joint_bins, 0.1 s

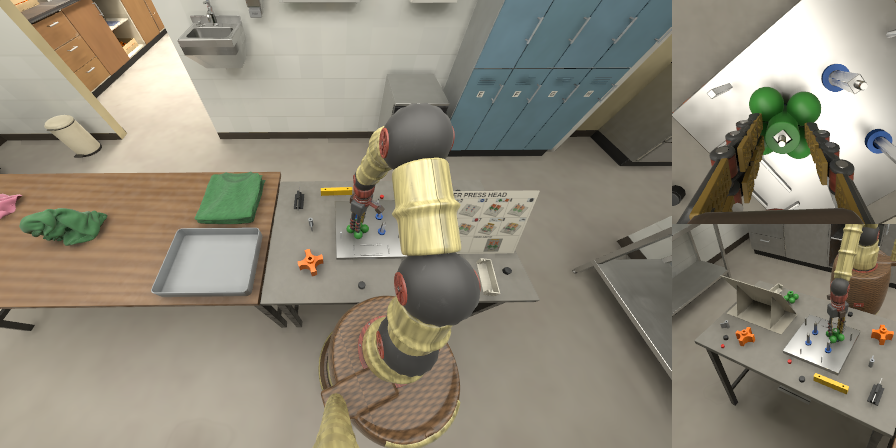R joints 16 14 38 97 0 31 -50, 519 -136 900, -1 0 -100, 56 -83 0, 46. Torso joints 262. Base. Camera 43 164 1740, 51 -20 -84, -37 -93 0

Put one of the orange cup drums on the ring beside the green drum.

129 125 126 129 130 131 126 100 128 128 128 128
